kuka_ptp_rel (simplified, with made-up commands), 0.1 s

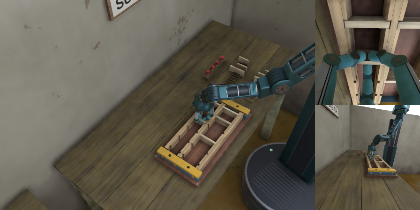R joints 36 33 53 -35 -71 -102, 466 -341 63, 9 3 -100, 26 96 5, 9, tips 0 -12 150, 9 5 151, -14 8 152. Torso joints 842. Base. Camera 1109 301 1260, -34 -55 -77, -80 60 -7

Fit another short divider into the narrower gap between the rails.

PTP_REL {A1 0.00, A2 -0.01, A3 0.10, A4 0.02, A5 -0.07, A6 -0.05}
GRIP(0.0)
SET_thumb({thumb_x 0.0, thumb_y -4.3, thumb_z 1.6})
SET_index({index_x 5.9, index_y 3.6, index_z 2.0})
SET_middle({middle_x -5.1, middle_y 3.0, middle_z 2.0})
